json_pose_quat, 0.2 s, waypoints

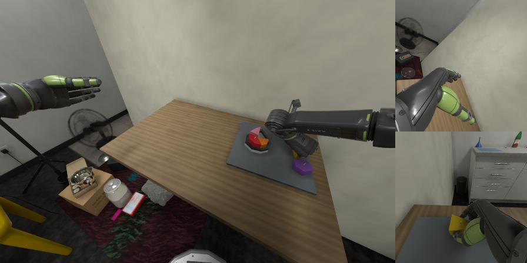R 508 -418 44, 44 -37 -82, -65 -76 0, 20, tips 15 22 124, 15 70 125, 7 44 66, -10 40 59, -21 40 54. L 466 315 328, 66 -74 -9, -71 -66 23, 96, tips 15 12 123, 21 -106 124, 4 -106 125, -13 -107 122, -28 -104 102. Base. Camera 94 -7 456, 77 5 -63, 6 -100 -1
{"right": {"position": [0.508, -0.418, 0.044], "rotation": [0.103, 0.894, -0.331, 0.283], "gripper": 0.020, "thumb": [0.015, 0.022, 0.124], "index": [0.015, 0.070, 0.125], "middle": [0.007, 0.044, 0.066], "ring": [-0.010, 0.040, 0.059], "little": [-0.021, 0.040, 0.054]}, "left": {"position": [0.466, 0.315, 0.328], "rotation": [0.344, 0.705, -0.223, 0.579], "gripper": 0.096, "thumb": [0.015, 0.012, 0.123], "index": [0.021, -0.106, 0.124], "middle": [0.004, -0.106, 0.125], "ring": [-0.013, -0.107, 0.122], "little": [-0.028, -0.104, 0.102]}, "base": [0.000, 0.000, 0.000]}

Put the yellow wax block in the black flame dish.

{"right": {"position": [0.508, -0.418, 0.048], "rotation": [0.100, 0.897, -0.324, 0.284], "gripper": 0.005, "thumb": [0.017, 0.037, 0.121], "index": [0.017, 0.055, 0.121], "middle": [0.007, 0.044, 0.065], "ring": [-0.010, 0.041, 0.057], "little": [-0.021, 0.041, 0.052]}, "left": {"rotation": [0.345, 0.705, -0.222, 0.579]}}
